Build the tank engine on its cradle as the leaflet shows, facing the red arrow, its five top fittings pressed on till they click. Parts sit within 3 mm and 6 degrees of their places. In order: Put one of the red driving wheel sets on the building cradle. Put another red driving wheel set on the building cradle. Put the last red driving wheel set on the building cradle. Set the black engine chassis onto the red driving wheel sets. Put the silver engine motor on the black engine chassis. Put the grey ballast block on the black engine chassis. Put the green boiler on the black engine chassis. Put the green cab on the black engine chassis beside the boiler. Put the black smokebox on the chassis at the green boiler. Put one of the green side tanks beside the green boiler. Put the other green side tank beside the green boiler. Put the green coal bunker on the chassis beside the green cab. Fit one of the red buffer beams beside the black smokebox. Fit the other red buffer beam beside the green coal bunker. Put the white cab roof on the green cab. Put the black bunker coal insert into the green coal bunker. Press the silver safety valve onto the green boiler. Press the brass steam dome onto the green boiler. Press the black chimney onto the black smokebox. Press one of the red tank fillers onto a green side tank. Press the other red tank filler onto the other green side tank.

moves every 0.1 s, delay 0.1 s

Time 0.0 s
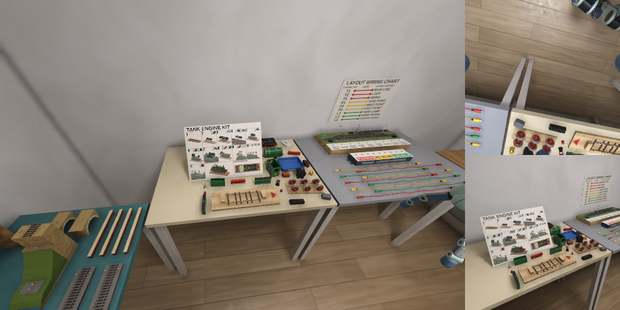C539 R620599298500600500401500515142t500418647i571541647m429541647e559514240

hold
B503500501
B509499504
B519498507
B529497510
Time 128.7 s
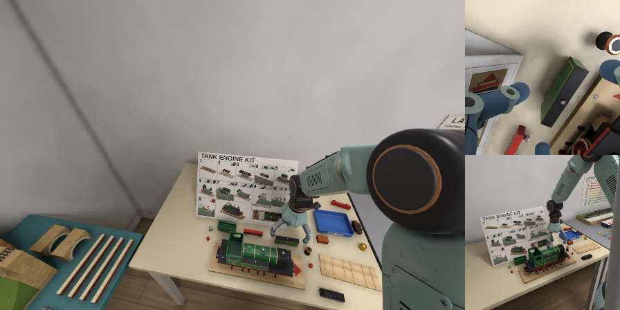C539 R550663332502600500477500403089t500477647i558533647m441534647e550532277

R501509500
R501512500
R500512500
R500509500
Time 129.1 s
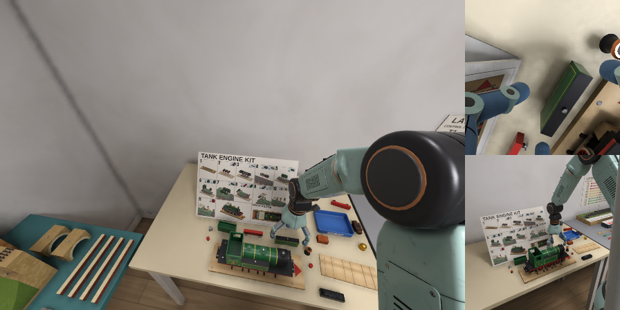C539 R550667332502600499477500403089t500477647i558533647m441534647e550534280

R500507500
hold
hold
hold
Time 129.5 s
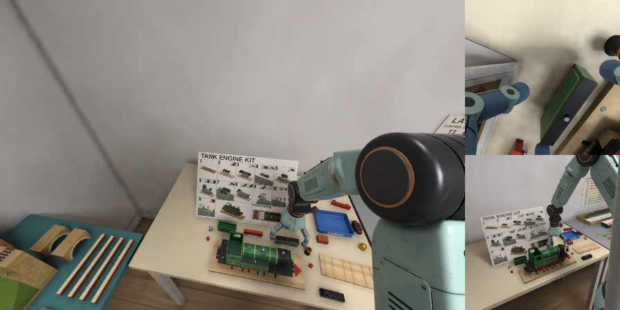C539 R550669332502600499477500403089t500477647i558533647m441534647e550535281

Ri491495501m509495501
hold
Ri491495501m509495501
Ri494497500m506496500
Ri492496500m508496500
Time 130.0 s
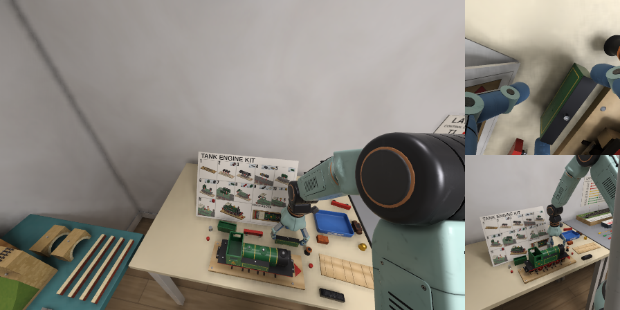C539 R550669332502600500477500403078t500477647i551529648m449529648e550535281

Rm508497500
hold
Ri492499501
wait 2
R498492499500505500500
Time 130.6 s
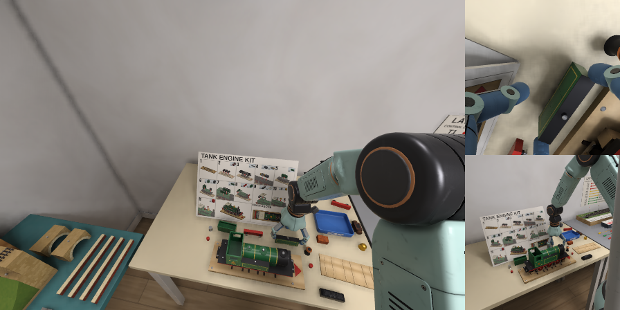C539 R550669332502600500477500403076t500477647i550527648m449527647e550535281

R496482498500512500500
R492472495499520500500
R489465494498528500500
R487460493497534500500
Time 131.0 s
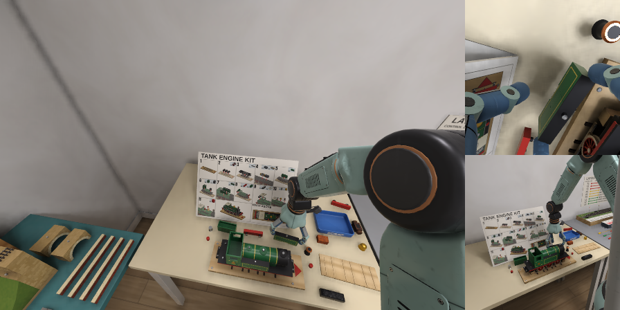C539 R548660331502600499455499411076t500477647i550527648m449527647e549529274

R486457492497537500500
R485457492497538500500
R485461493496538500500
R486472493496538499500
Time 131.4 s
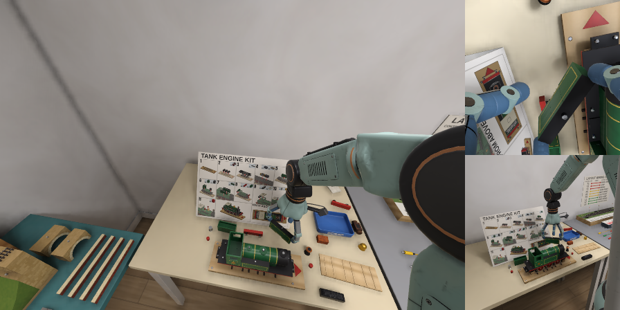C539 R542643328500600495418497442076t500477647i550527648m449527647e547523265

R486484493496538498500
R485492493496538498500
R485496492495538497500
R485497492495538497500
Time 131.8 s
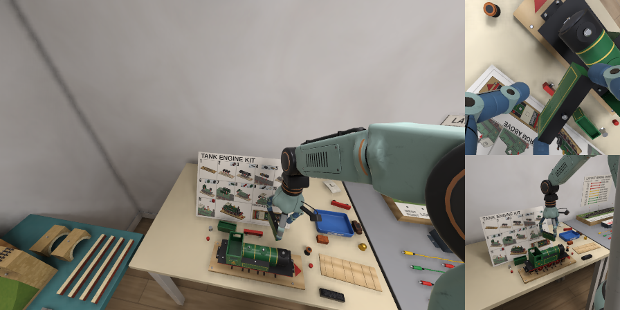C539 R536635324499599490400499497076t500477647i550527648m449527647e546521260

R486498493496538496500
R486498493496538496500
R486498493496537496500
R486498492496537495500
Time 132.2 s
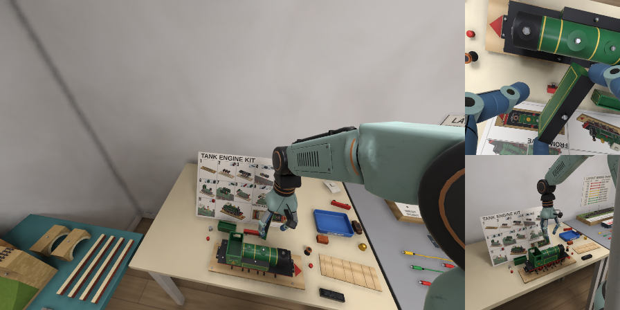C539 R529633320497599484419507558076t500477647i550527648m449527647e544521260

R485498492495538494500
R485498493495538494500
R486499493495537494500
R487504493496536494500
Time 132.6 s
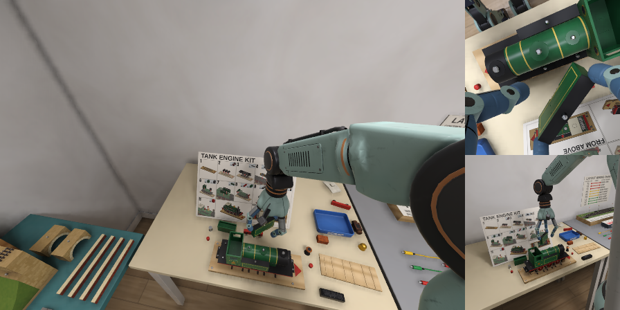C539 R523632317496598480458517589076t500477647i550527648m449527647e543521260

R487510494496533493500
R489516495496528494500
R492520496497522496500
R495519497498514498500
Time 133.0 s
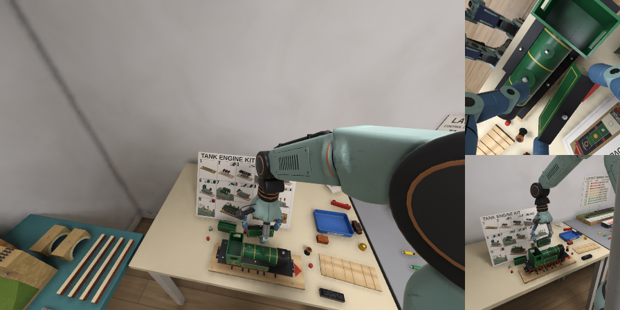C539 R517637314495597476508525597076t500477647i550527648m449527647e541522263

R497515498499507499500
R499508499
hold
hold
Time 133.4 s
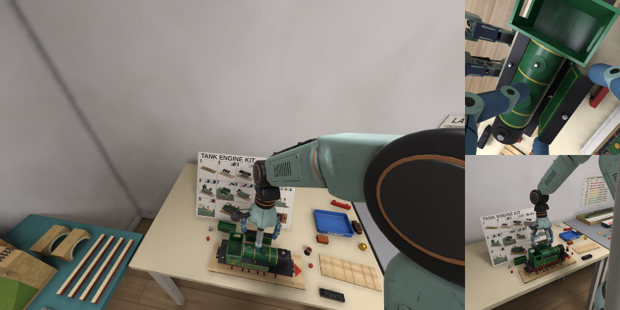C539 R516643313494596474522527594076t500477647i550527648m449527647e540525267

Rt500494499
Rt500490501
Rt500488502
Rt500488502
Rt500488501
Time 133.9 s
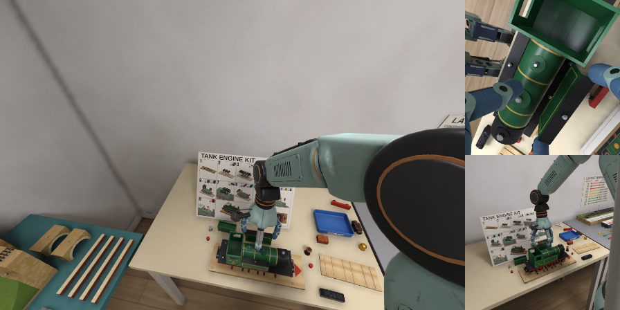C539 R516643313494596474522526594083t500466648i550527648m449527647e540525267

Rt500488501
Rt500488500
Rt500488500
hold
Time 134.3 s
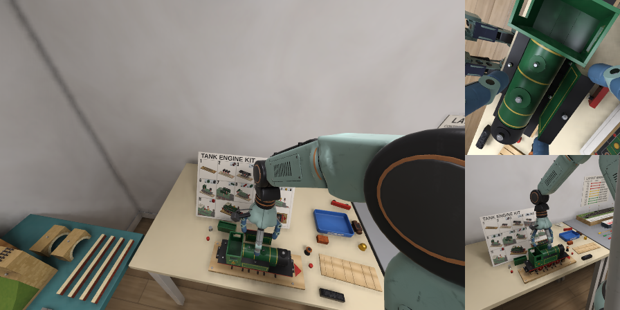C539 R516643313494596474522526594092t500453649i550527648m449527647e540525267

hold
hold
R500495500
R500492500
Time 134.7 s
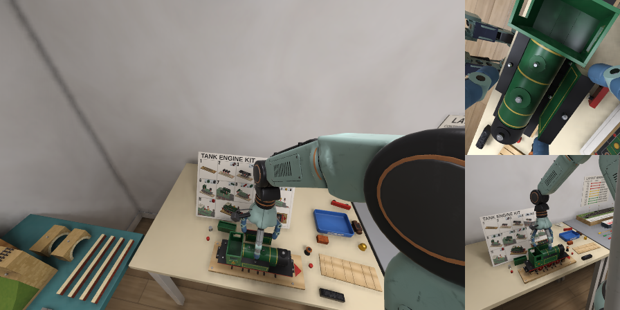C539 R516643313494596474522526594097t500445649i550527648m449527647e540524266

R500499500
R500508500
R500511500500500499500
R500510500
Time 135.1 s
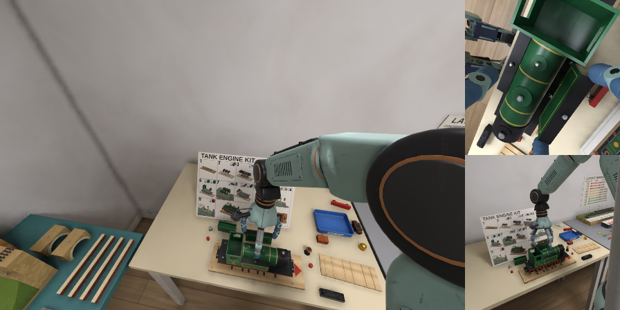C539 R516643313494596474522526594098t500445649i550527648m449527647e539525267

R500506500
hold
hold
hold
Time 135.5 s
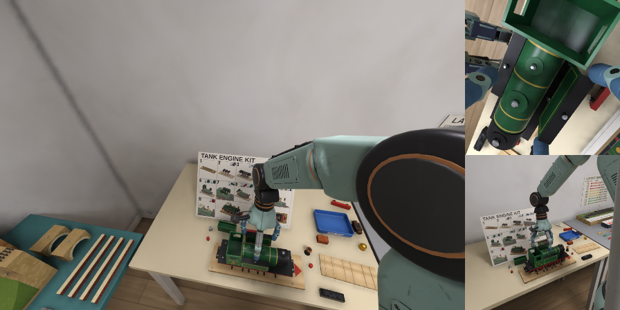C539 R516646313495597474522526594098t500445649i550527648m449527647e539526268

R499500499500500501500
R498502498
R498503498500500501500
R497503498499500501500
R498503498499500501500
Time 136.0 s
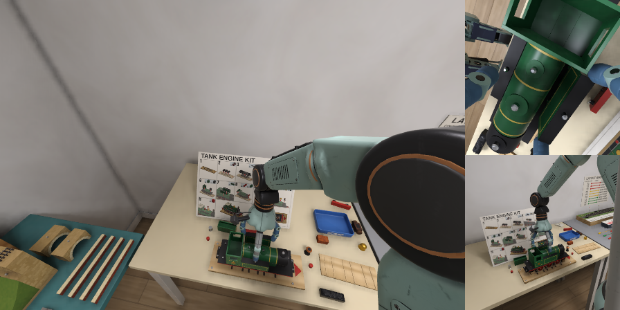C539 R515646313494596474521526594098t500445649i550527648m449527647e539526268

R498504498
R499505499500500501500
R499505500
R500505500
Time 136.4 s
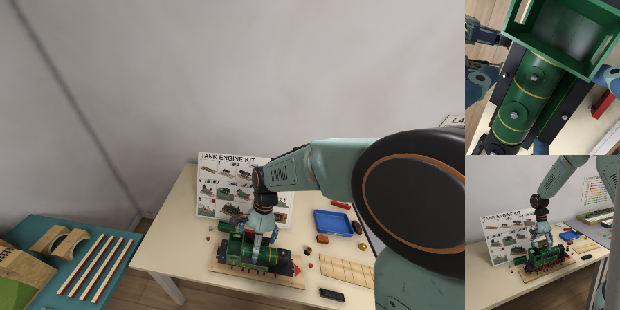C539 R514648312492596473521528594098t500445649i550528648m449527647e539527270

R500505500
R500504500
R500503500
hold
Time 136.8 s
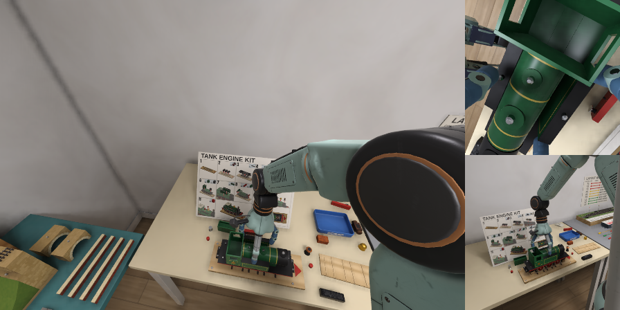C539 R514650312492596473521528594097t500445649i550528648m449527647e538527270

hold
hold
Rt500488498i508504499m494504499
Ri509505499m492505499
Rt500488498i509505499m491505499
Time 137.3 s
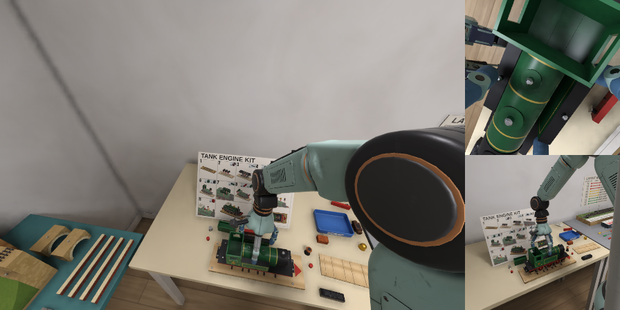C539 R514651312492596473521528594105t500439648i553529648m447529647e538527271

Ri506504499m495503499
Ri501502500m499502500
Ri499501500
Rt500502500
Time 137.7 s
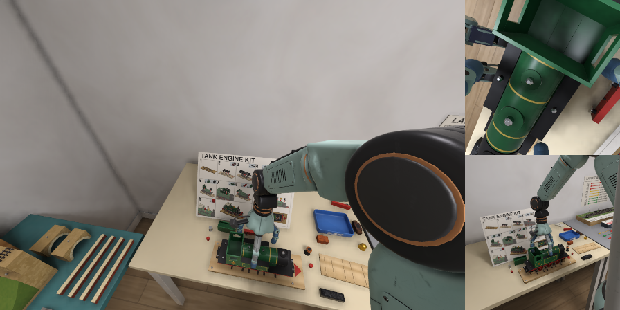C539 R514651312492596473521528594121t500431647i560533647m441533646e538527271

Rm501500500
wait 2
R500495500
R500488500
R500482499
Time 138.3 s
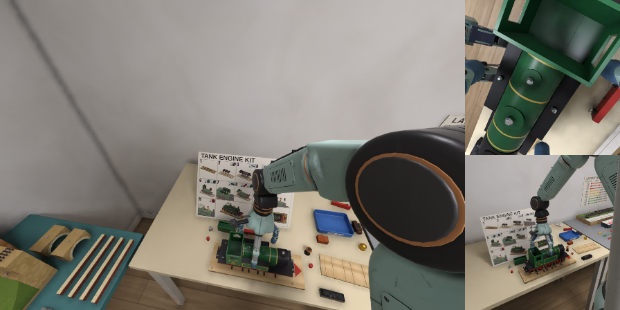C539 R514649312492596474521528594119t500432647i559534647m442533646e539526269

R500478499
R500480500
R500486500499500500500
R500493500
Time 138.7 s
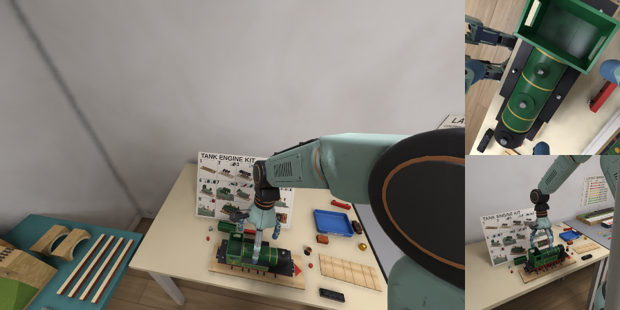C539 R514641312492596474521527594119t500432647i559534647m442533646e540524265

hold
hold
hold
Rt500512502i496498500m505497500
hold
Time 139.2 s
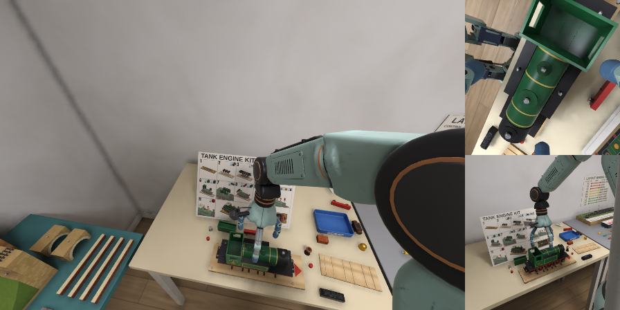C539 R514639312492596473521528594118t500433647i559534647m442533646e540523264

Rt500512501i496498500m505497500
Rt500512501i497498500m503499500
Rt500512500i497498499
Rt500512500
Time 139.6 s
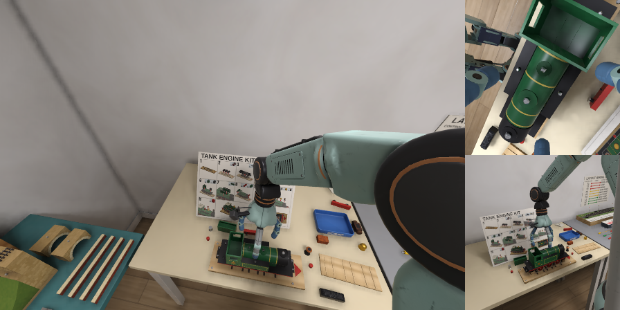C539 R514639312492596473521528594099t500450649i554531647m447530646e540523264

Rt500512499
Rt500511499
Rt500511499
Rt500510499
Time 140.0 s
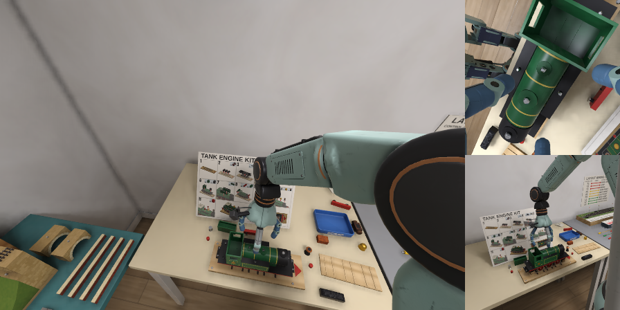C539 R514639312492596473521528594088t500465648i552530646m448530646e540523264

Rt500509499
Rt500508499
R499500501
R494498506
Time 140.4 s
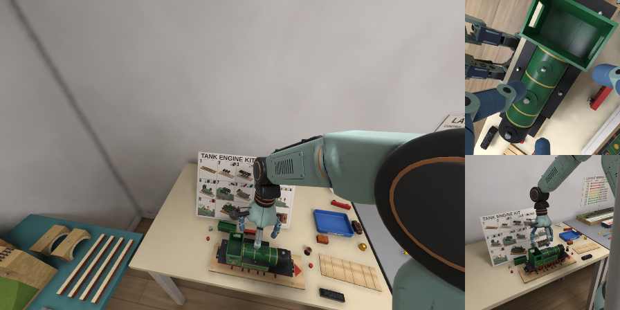C539 R514639312492596473521528594080t500476647i552530646m448530646e540523265

R487496511499500500500
R478495518498501500500
R470496525498501500500
R467499527498500500500
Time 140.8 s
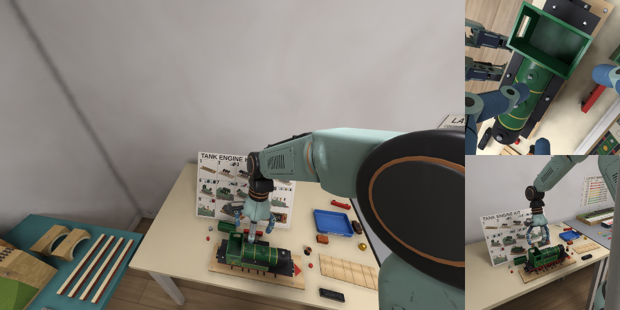C539 R507638318492595471522530593079t500477647i552530646m448530646e535528271

R467502527498500500500
R473510523498501500500
R479519517
R483530514499500501500
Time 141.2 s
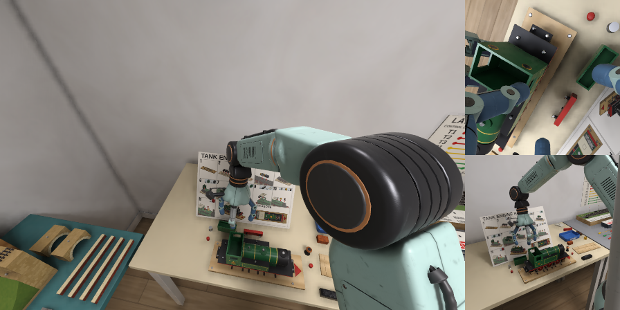C539 R495639328493594468522533592079t500477647i552530646m448530646e530535278

R486537512
R489537509
R493531506
R496523504
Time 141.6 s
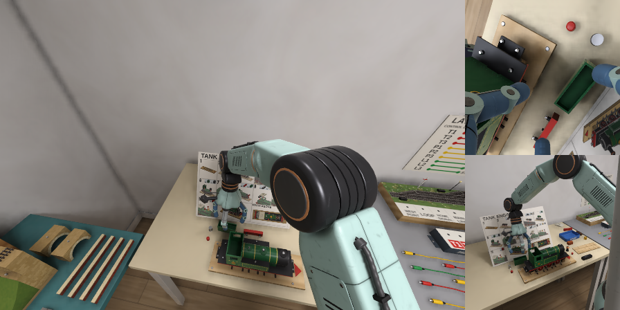C539 R488656333492594467522534591079t500477647i552530646m448530646e523548289

R498515502500501500500
R499508501
hold
hold
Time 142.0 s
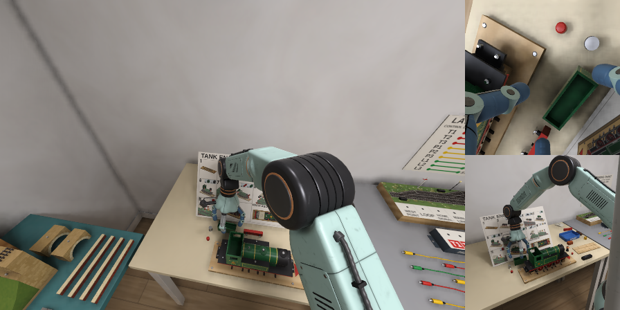C539 R487661334492594467523534591079t500477647i552530646m448530646e523551290

hold
R500505500
R499510500
R499513500
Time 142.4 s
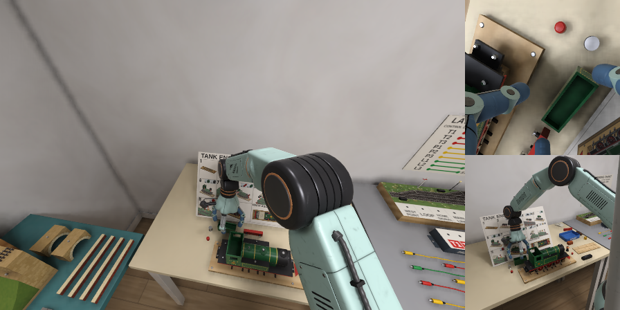C539 R487664334492594467523534591079t500477647i552530646m448530646e522552291

R500512500501500501500
R500510500
R500507500
R500504500
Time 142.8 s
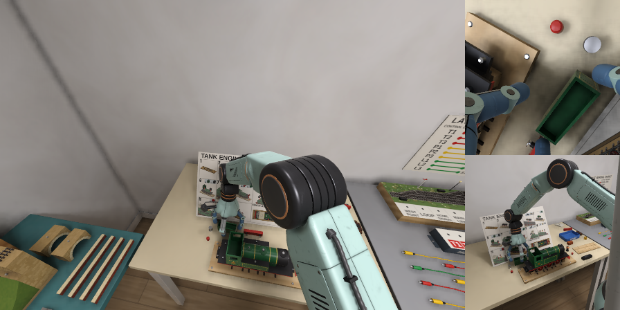C539 R487668334491594467522534591079t500477647i552530646m448530646e522554292

hold
hold
Ri492495500m508495500
hold
Ri491495500m509495500
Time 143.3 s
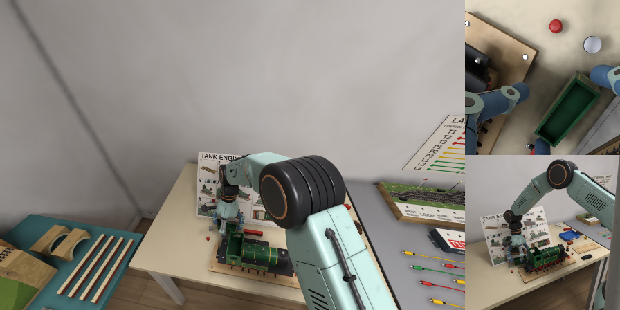C539 R487668334491594467522534591071t500477647i547527646m453527646e522554292

Ri493496500m508496500
Ri492496500m509496500
Ri492497500
Ri492499500
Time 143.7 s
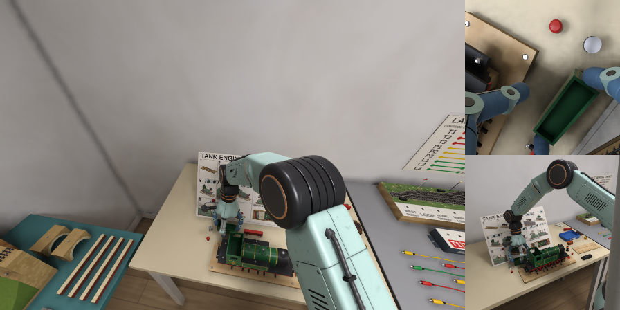C539 R487668334491594467522534591067t500477647i545524646m455524647e522554292

Rm507499499
hold
hold
R497493500500502499500
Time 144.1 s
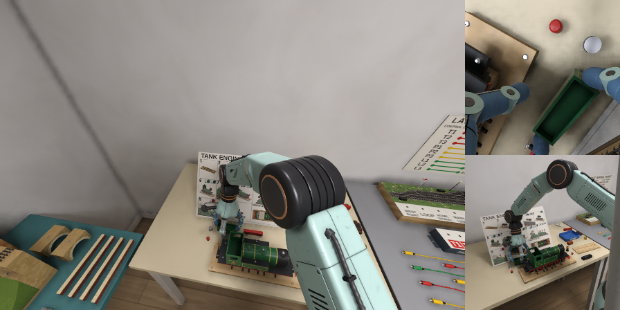C539 R487668334491594467522534591067t500477647i545524647m455524646e522554292

R493485499501506499500
R488476497502511498500
R484469495502516498500
R482462494503522498500
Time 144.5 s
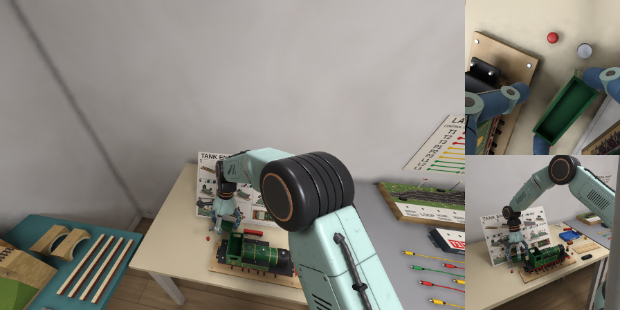C539 R482658333489595471538531587067t500477647i545524647m455524646e522548287

R481459492503525498500
R483460490502527498500
R486466488502529499500
R491480486502530500500
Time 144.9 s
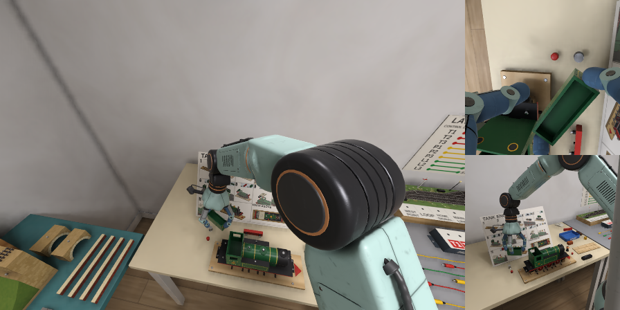C539 R474642329482597482571526566067t500477647i545524647m455524646e524535276

R495491484501531500500
R500498482500532501500
R504502480500533503500
R508504479500531504500
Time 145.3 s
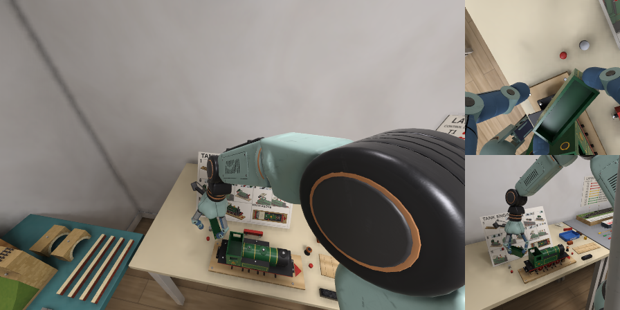C539 R474640321474596494593527525067t500477647i545524647m455524646e528527267

R512505480500527504500
R513509482499523503500
R511513485499518503500
R508514491499511502500
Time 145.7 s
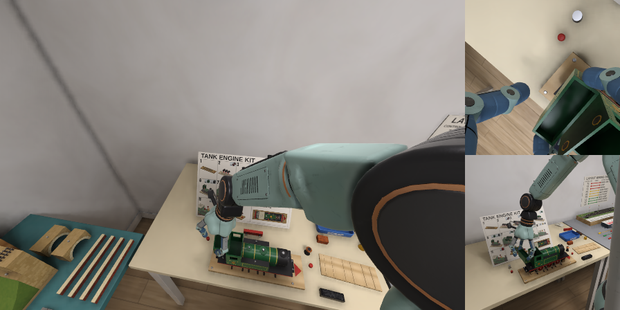C539 R478643315469595503595531493067t500477647i545524647m455524646e532522261

R505511496499505500500
R502507499500502500500
hold
hold
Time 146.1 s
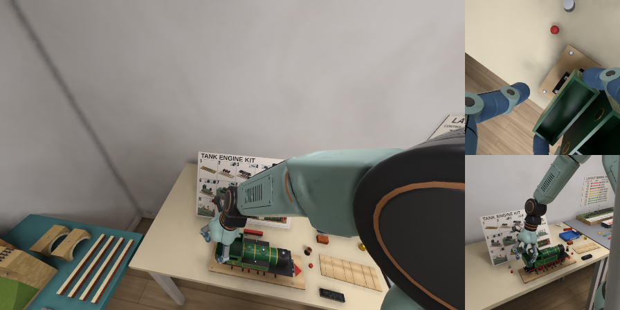C539 R480647313468595505593533485067t500477647i545524647m455524646e533522261

hold
R501500500
R502502499
R503503499500500499500
R503503499
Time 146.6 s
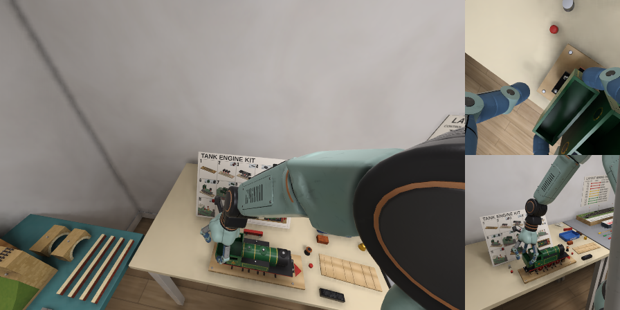C539 R480648312468595505593532485067t500477647i545524647m455524646e533523261

R503504499
R503504499
R502504499500500499500
R501505500
